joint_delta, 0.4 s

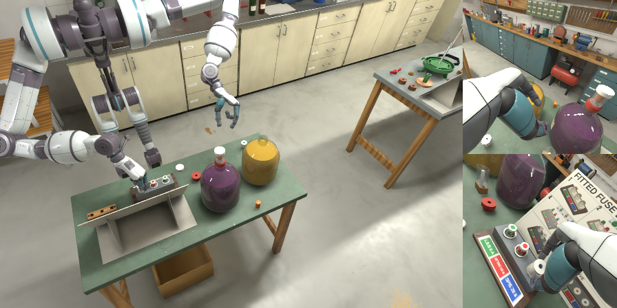R joints 41 38 -60 118 22 -69 38, 540 -33 97, 1 -4 -100, 88 48 -1, 23, tips 22 28 153, 22 89 155, 9 55 92. L joints 0 102 -23 135 5 -48 160, 539 422 305, 53 -41 -75, -62 -78 -1, 23, tips 21 -27 154, 22 -88 155, 8 -54 93. Torso joints 550. Base. Camera 1442 -16 1185, -60 31 -74, 45 89 1

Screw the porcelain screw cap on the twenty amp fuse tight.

R633550403420883673024501t500500500i500500500m499500501 L502502499500499501502501t500500500i500500500m500500500 B500500500
